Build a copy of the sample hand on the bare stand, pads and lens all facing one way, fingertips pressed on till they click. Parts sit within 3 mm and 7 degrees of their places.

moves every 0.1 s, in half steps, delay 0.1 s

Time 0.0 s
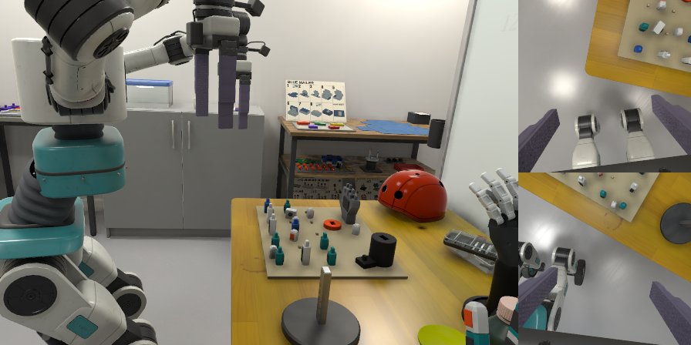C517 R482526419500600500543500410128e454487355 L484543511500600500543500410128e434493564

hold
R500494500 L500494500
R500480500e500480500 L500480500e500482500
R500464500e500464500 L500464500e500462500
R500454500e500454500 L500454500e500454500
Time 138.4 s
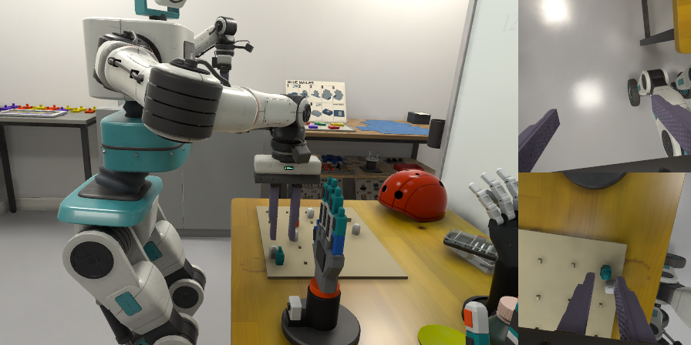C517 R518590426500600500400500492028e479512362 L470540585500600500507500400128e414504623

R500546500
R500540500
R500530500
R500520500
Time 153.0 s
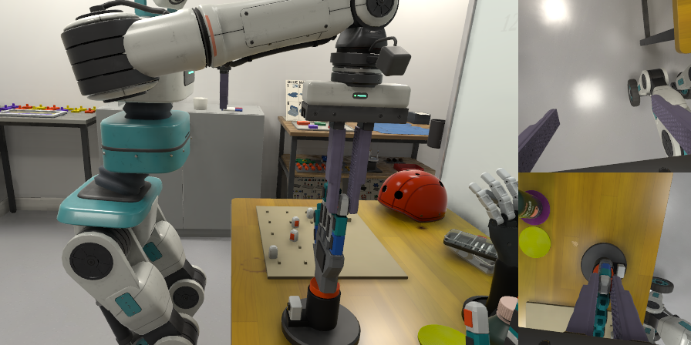C517 R534548369501600500400501495017e462499353 L470540585500600500507500400128e414505623

R500520500
hold
R500518500
hold
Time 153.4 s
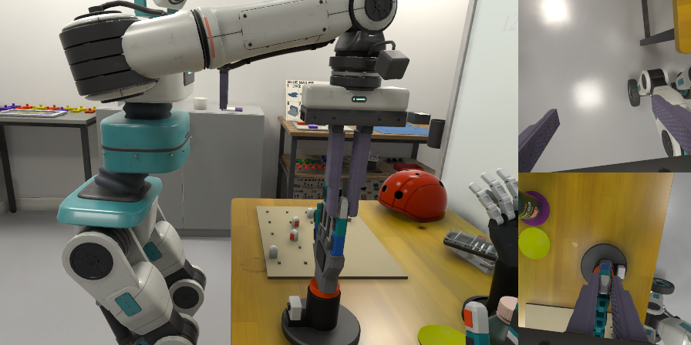C517 R534549369501600499400501495017e462499353 L470540585500600500507500400128e414505623

R498518501
hold
R498512501
R498506501502500503515
R500502500502500503511
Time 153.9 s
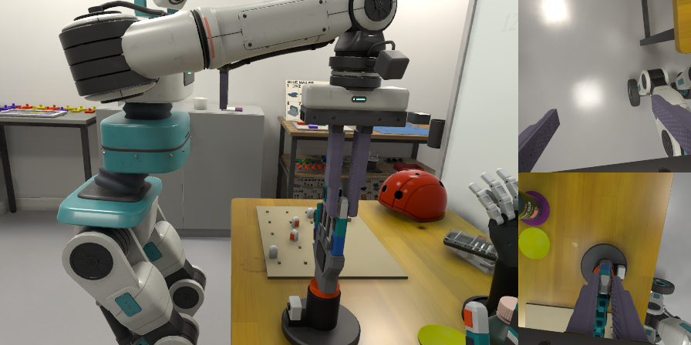C517 R534549369501600499400501495017e462499353 L470540585500600500507500400128e414505623

hold
hold
hold
R500486500e501490502
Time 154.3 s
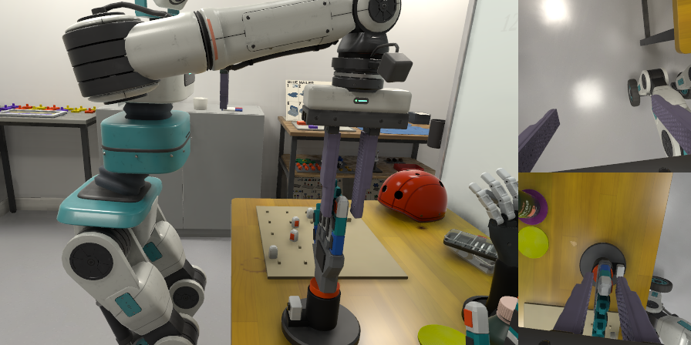C517 R534549369500600500400500495028e463499353 L470540585500600500507500400128e415505623

R500466500e504486502
R501448507500498500500e512482506
R499438516500494500500e519484508
R498448540500484500500e516486508
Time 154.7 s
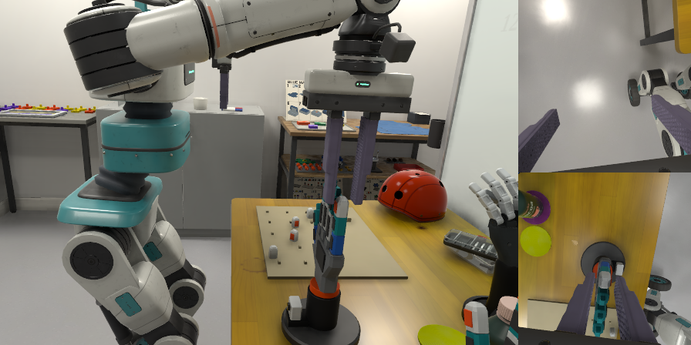C517 R534539371500600500400500493028e465496354 L470540585500600500507500400128e414505623

R495470575500474500500
R493494602498468501500
R493514615500468500500
R492530617500468500500
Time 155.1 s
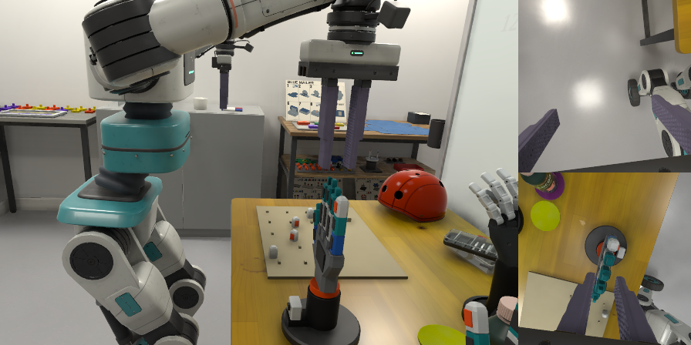C517 R533535388500600499403500474028e470494357 L470540585500600500507500400128e414505623

R492540617500470500500
R492548617503470500500
R493552615503472500500e548500529
R492558610503472500500e554502537
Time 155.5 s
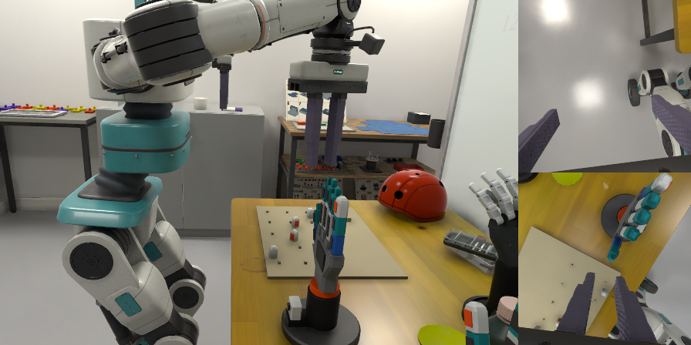C517 R531544413500600499412500453028e481494363 L470540585500600500507500400128e414505623

R492566607503472500500e553506540
R493572602503474500500e557514547
R493576596502474499500
R494584590502474499500
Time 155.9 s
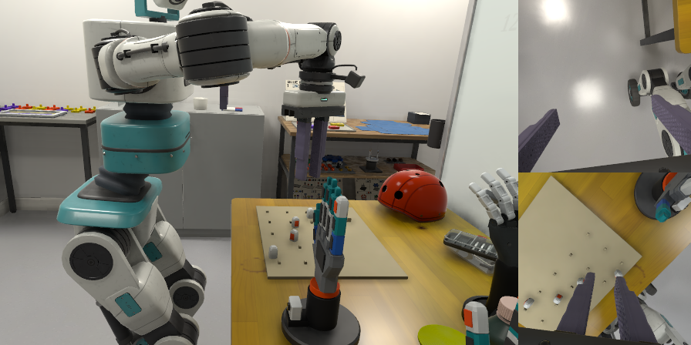C517 R529561438500600499425499434028e493497373 L470540585500600500507500400128e415505623

R494594581502476499500
R498592562502480499500
R499584541502482499500
R500570523502488499500
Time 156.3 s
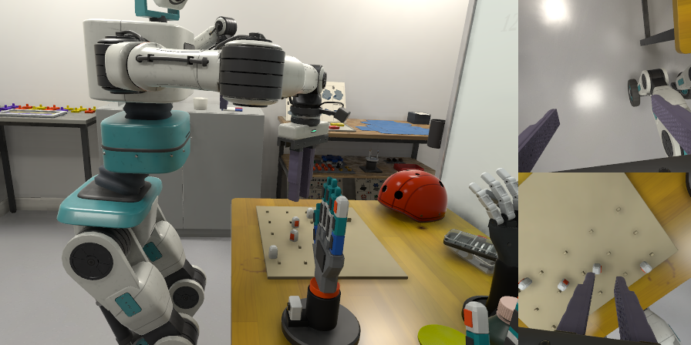C517 R528578452500600499436499424028e502505383 L470540585500600500507500400128e415505623

R500550510
R501528504
hold
hold
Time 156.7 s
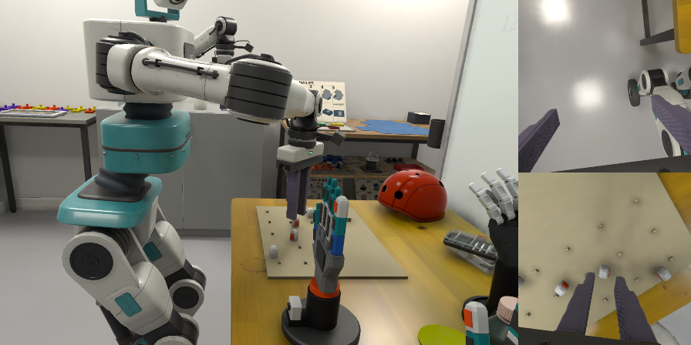C517 R528588454500600500438500421028e503509384 L470540585500600500507500400128e414505623

R500502500
R500514500
R498530501
R498540501
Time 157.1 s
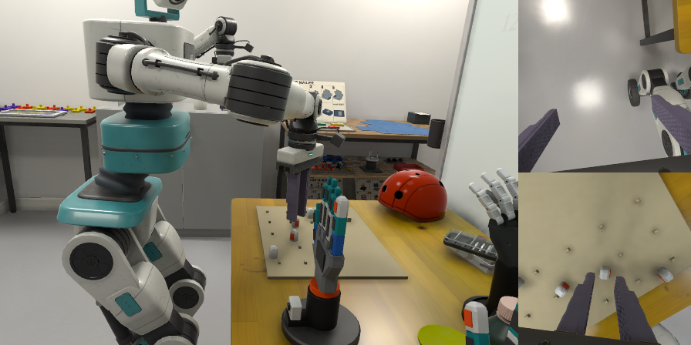C517 R528590454500600500438500421028e503510384 L470540585500600500507500400128e414505623

R499542498
R500538500
R500528500500498500500
R500518500
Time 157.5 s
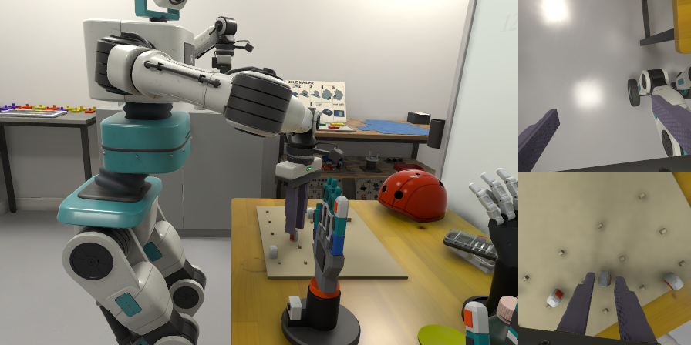C517 R528599454500600500439500421028e503514385 L470540585500600500507500400128e414505623

R500512500500500500472e501498502
hold
hold
hold
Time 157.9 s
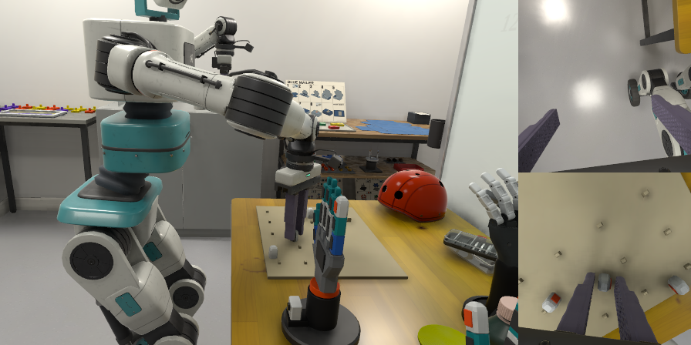C517 R528600454500600500439500421017e503514386 L470540585500600500507500400128e414505623

R502496499
R502476499
R499452496500502500500
R501420482500508500500
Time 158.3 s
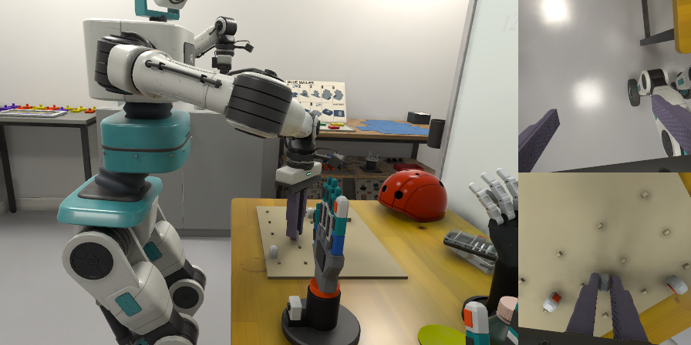C517 R528595454500600500438500421017e502512385 L470540585500600500507500400128e414505623

R503394468500514500500
R504386449501520502500
R504388434500524503500
R504394421498524501500
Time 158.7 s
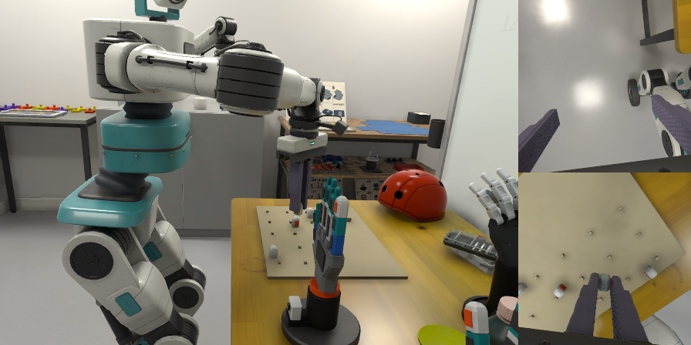C517 R529571443501600501428501431017e496502375 L470540585500600500507500400128e414505623

R507400414498526501500
R506408407498528501500e444464454
R507412401498528501500
R508418395498528501500
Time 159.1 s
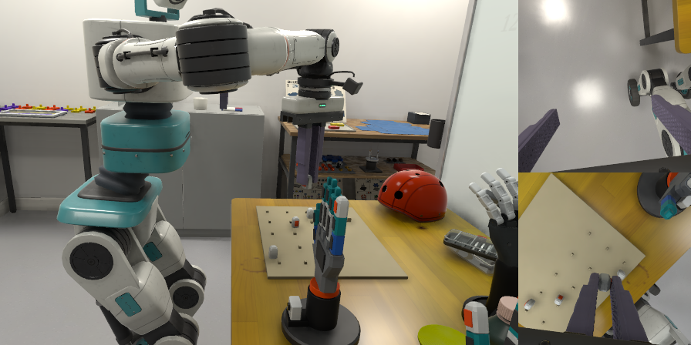C517 R530551423501600501415501447017e483495365 L470540585500600500507500400128e415505623

R508424390498528501500
R509430387498530501500
R509436384498532501500
R511448380498534501500
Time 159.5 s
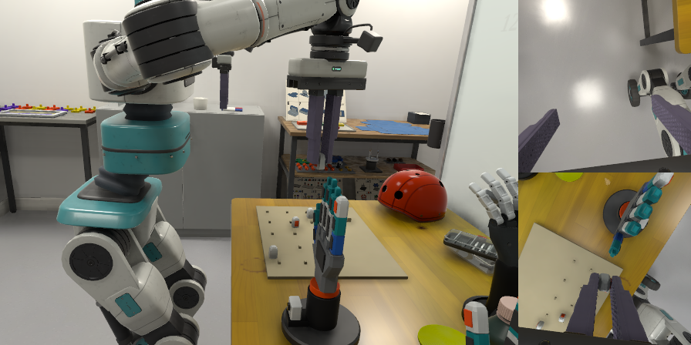C517 R532535399500600501406500467017e473493358 L470540585500600500507500400128e415505623

R509462381498536501500e472492486
R507490398497534500500
R507516421497530500500
R504532454496518501500
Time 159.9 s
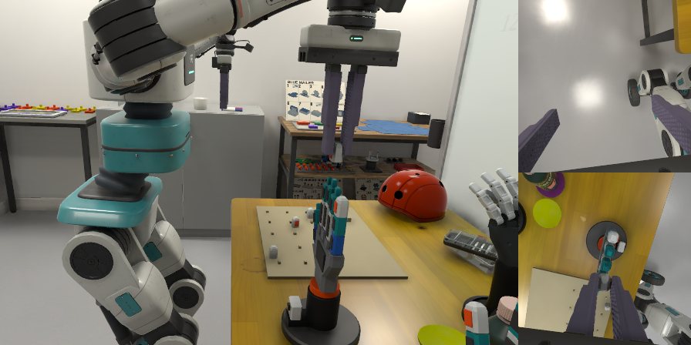C517 R533531379500600501401500488017e467494356 L470540585500600500507500400128e414505623

R502534483
R500522497
R500508500
hold
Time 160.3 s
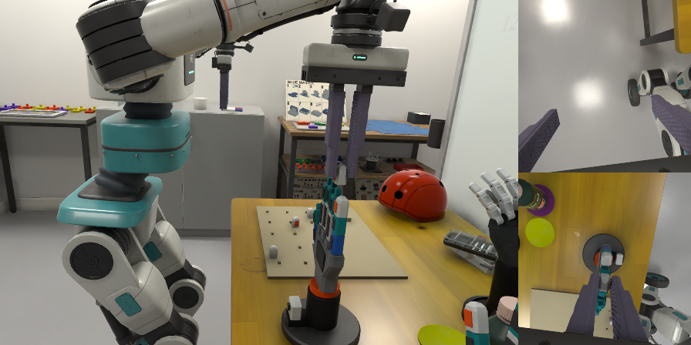C517 R533537375500600499400500494017e466495355 L470540585500600500507500400128e414505623

hold
hold
R500502500
R500506500502498499500
R500510500
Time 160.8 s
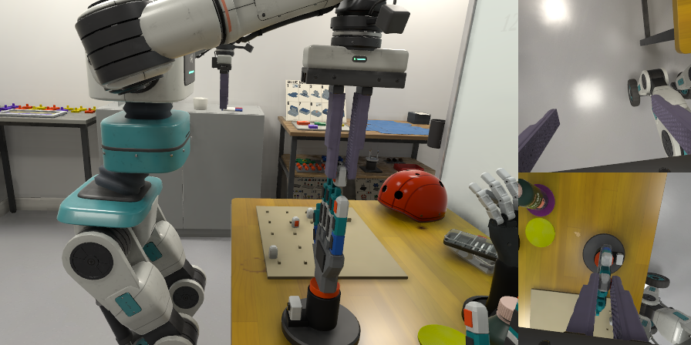C517 R533537375500600500400500493017e466495355 L470540585500600500507500400128e414505623

R498510501
R500510500
R500512500
R500514500
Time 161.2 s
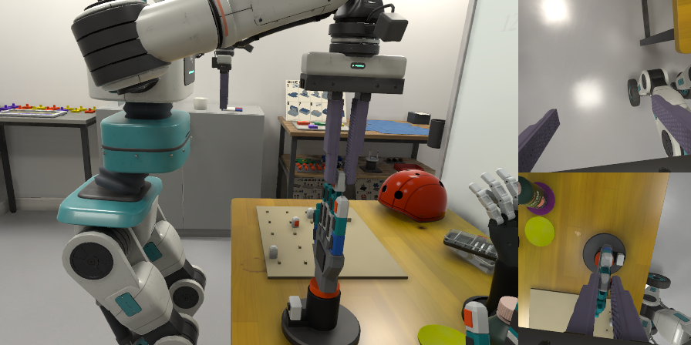C517 R533539376500600500400500493017e465496354 L470540585500600500507500400128e414505623

R500514500
R500516500
R499520498
R500520497
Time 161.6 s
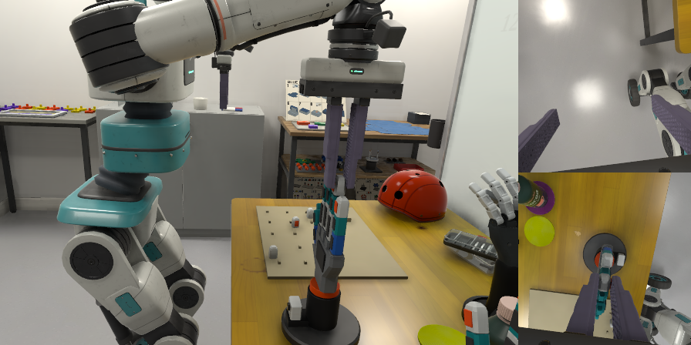C517 R533541376501600500400501493017e465496354 L470540585500600500507500400128e414505623

R500518500
R500520500
hold
R500520497
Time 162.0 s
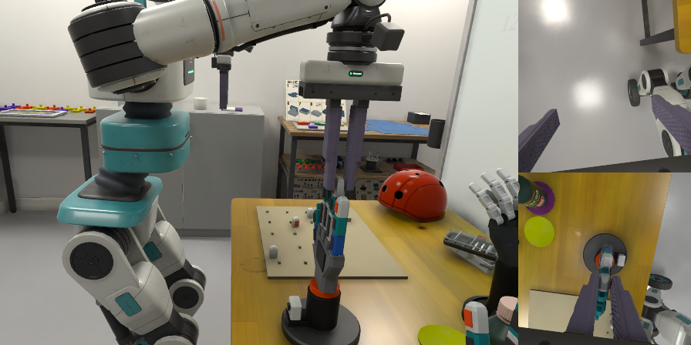C517 R533541376501600500400501493017e464497354 L470540585500600500507500400128e414505623

R500502497
hold
hold
hold
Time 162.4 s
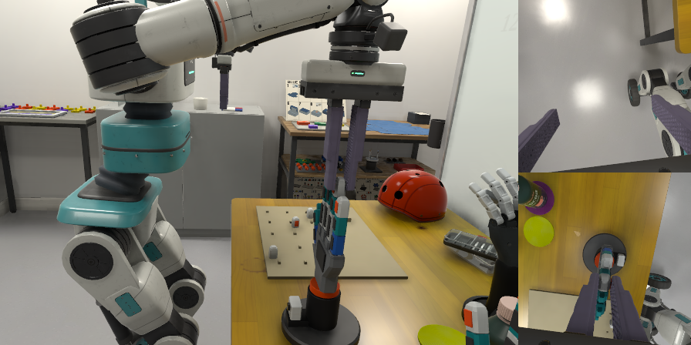C517 R533541376500600500400500493017e465497354 L470540585500600500507500400128e414505623

hold
hold
R500500500
hold
hold
hold
R500502500500500500515
R500502500500500500511
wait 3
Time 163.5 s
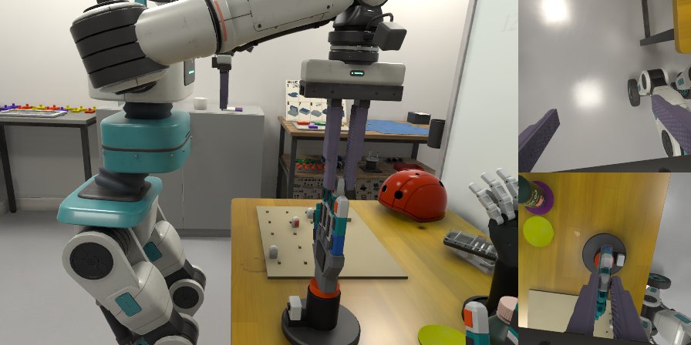C517 R533541376500600500400500493017e465496354 L470540585500600500507500400128e414505623

hold
hold
hold
R500490500
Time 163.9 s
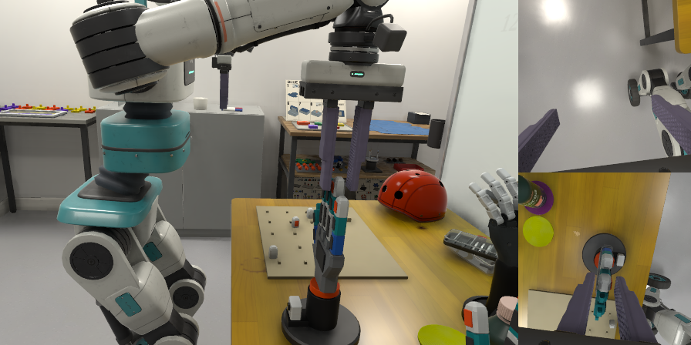C517 R533541376500600500400500493028e465497354 L470540585500600500507500400128e414505623

R500472500
R498456507500508500500
R491454525500526500500
R484468551500544500500
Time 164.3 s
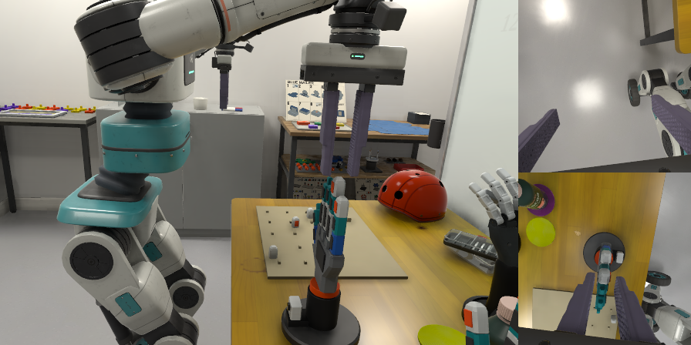C517 R532533378500600500400500501028e466495355 L470540585500600500507500400128e414505623

R474496581498562501500
R467522604501572502500
R463546612501574502500
R463562609501572502500
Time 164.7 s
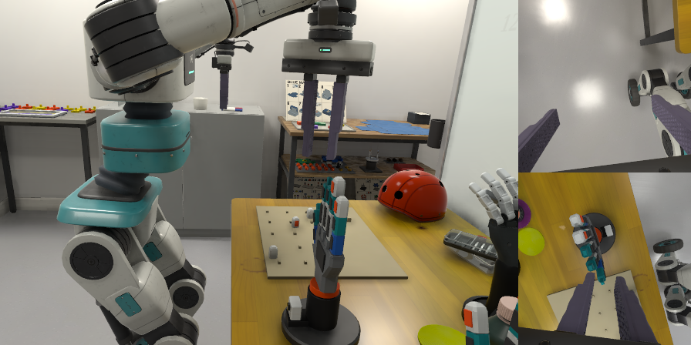C517 R526537398500600499413501549028e469495356 L470540585500600500507500400128e414505623

R464574604501568502500e519500508
R468584599503564500500e524502512
R471594590502560499500
R474606581503556500500
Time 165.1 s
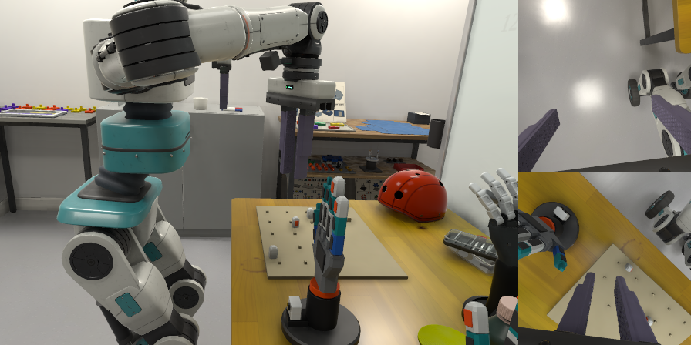C517 R518557422500600499451501587028e476496359 L470540585500600500507500400128e415505623

R477614568503550500500
R482614552502542499500
R488606537502532499500
R493590521503522500500
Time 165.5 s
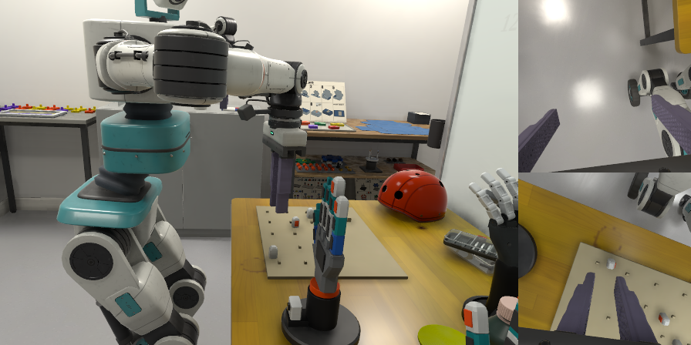C517 R515578431500600499475501597028e484503364 L470540585500600500507500400128e415505623

R497564510502512499500
R500540503
R500518500
hold
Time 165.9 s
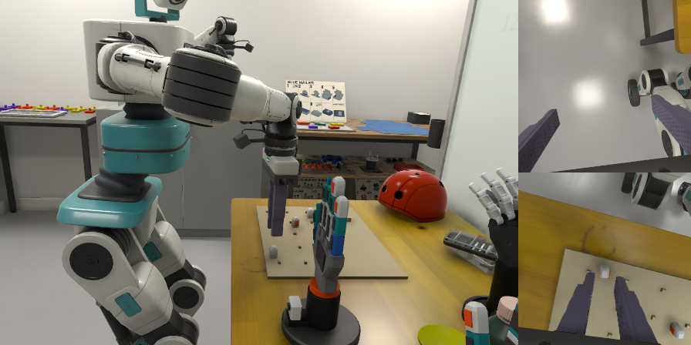C517 R514588433500600500481500598028e485507365 L470540585500600500507500400128e415505623

hold
R501514502500502500500
R501528502e505504504
R501540502500502500500
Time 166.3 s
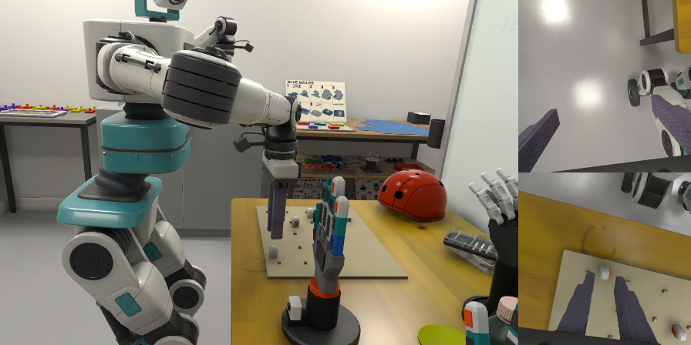C517 R515592433500600500482500598028e485508365 L470540585500600500507500400128e414505623

R500542500
R497536500
R500526500
R500518500
